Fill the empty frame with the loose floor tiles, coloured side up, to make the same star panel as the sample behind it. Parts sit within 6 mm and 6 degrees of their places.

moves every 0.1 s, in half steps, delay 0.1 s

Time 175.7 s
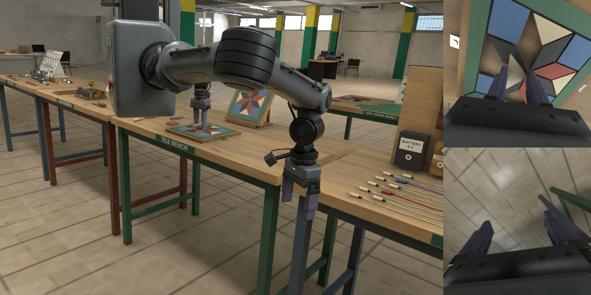C517 R557601453500600500463500593094e514504402 L476601682500600499582500443035e407514671

L473514531502520501500
L488510516
L497502505
hold
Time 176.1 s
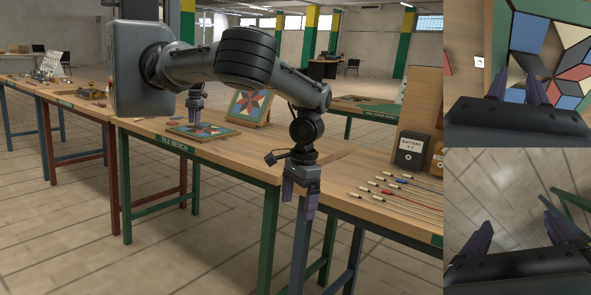C517 R557601453500600500463500593094e514504402 L470603689500600499572500430035e403516670

hold
L498502499
L497506498
L497510498
L498512499501500498500
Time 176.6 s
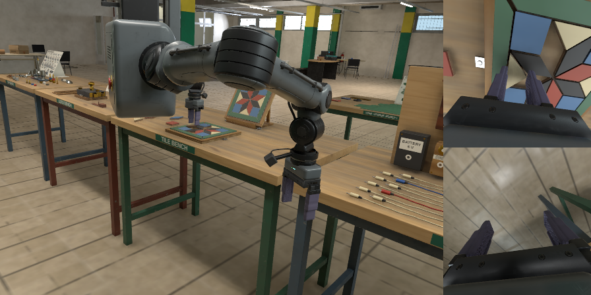C517 R557601453500600500463500593094e514504402 L470604689500600500572500431035e402516670

L502510501
L501508503
hold
hold
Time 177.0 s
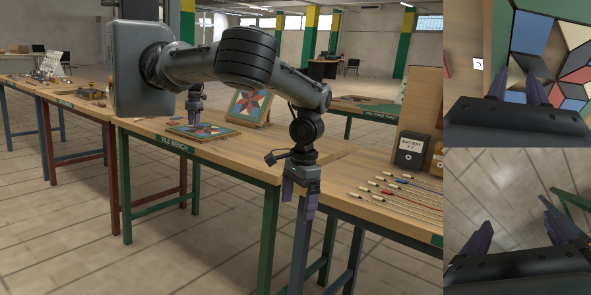C517 R557601453500600500463500593094e514504402 L469606689500600500572500430035e402516670

hold
L500500500500500500515
hold
hold
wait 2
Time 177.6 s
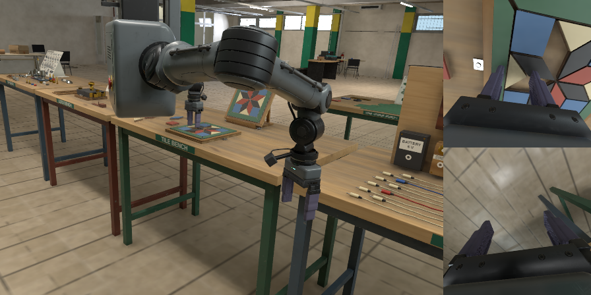C517 R557601453500600500463500593094e514504402 L469606689500600500572500430050e402516670

hold
L500494500
L500482500
L519476504500496500500
L550474510500486500500
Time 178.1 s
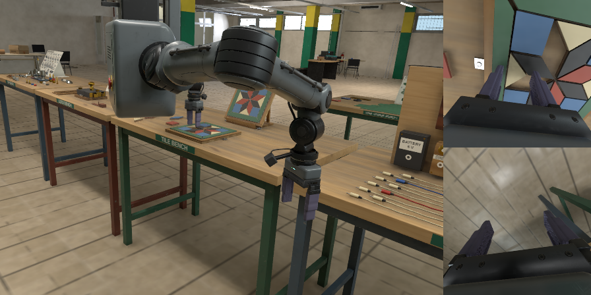C517 R557601453500600500463500593094e514504402 L469604689500600500572500430050e402516670

L575480517499478502500
L590490519499474502500
L582498517500476500500
L560500511500482500500
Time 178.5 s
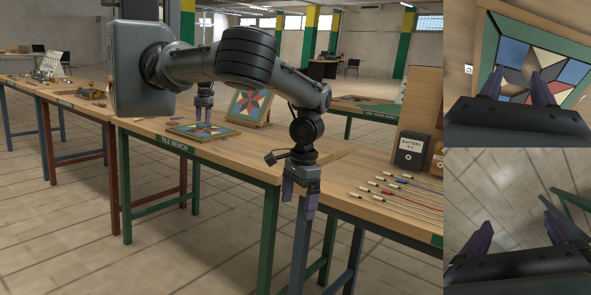C517 R558601453500600500463500593094e514504402 L484600693500600500581500442050e417511673

L535500508500490500500
L514500503501496498500
L502500501
hold
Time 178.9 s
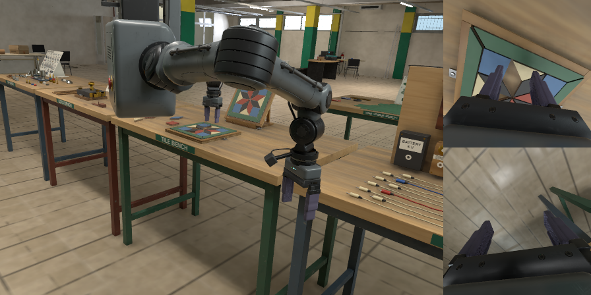C517 R558601453500600500463500593094e514504402 L493600694500600500586500449050e427509673

hold
B499502502
B495510506
B490522513
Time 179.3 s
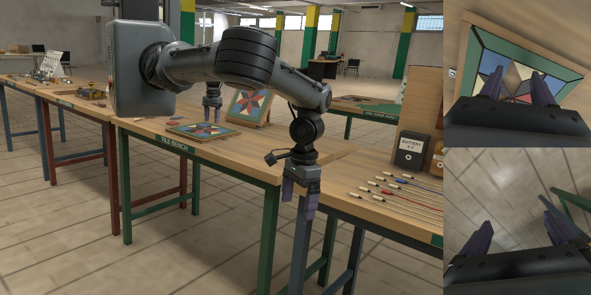C517 R558601454500600500463500593094e514504402 L493600694501600500586499450050e426509673

B485534520
B481543525
B479550529
B478556532
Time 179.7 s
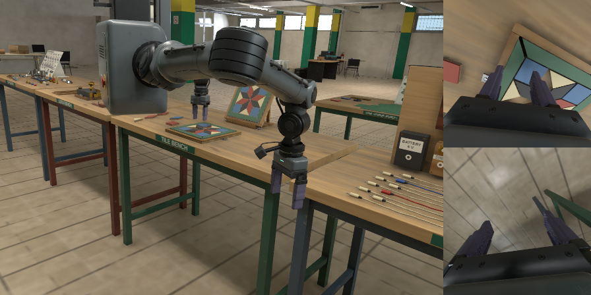C517 R551601471500600500458500591094e510504416 L472600708500600500589500454050e407509682

B479559534
B479559534
B480556533
B482551530
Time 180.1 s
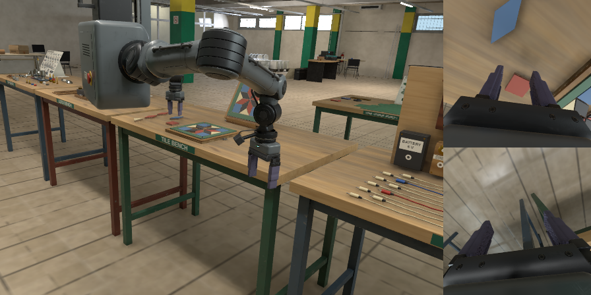C517 R537601503500600500449500586094e502504444 L435600730500600500593500464050e372510698

B484544526
B487535521
B491525515
B496513508
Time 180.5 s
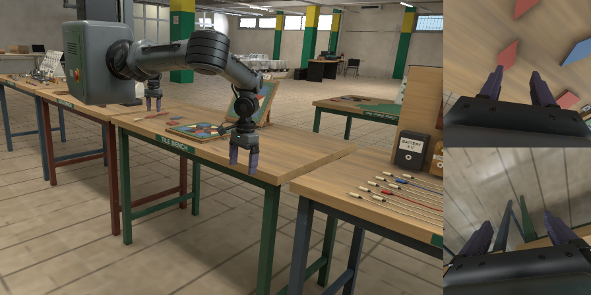C517 R524601527500600500442500581094e495504466 L403600745500600500596500472050e344510708

hold
hold
hold
hold
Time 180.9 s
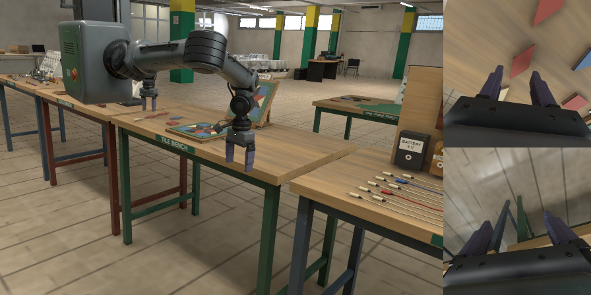C517 R523600530500600500441500581094e493504469 L399600747501600500596499473050e340509709

hold
hold
hold
hold
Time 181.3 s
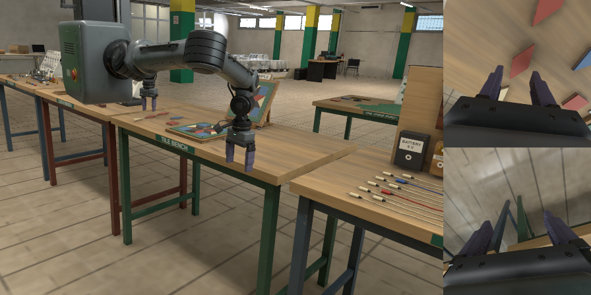C517 R522601530500600500441500581094e493504469 L399600747500600500596500473050e340509709

hold
L508520507
L515536511
L512528507499498502500
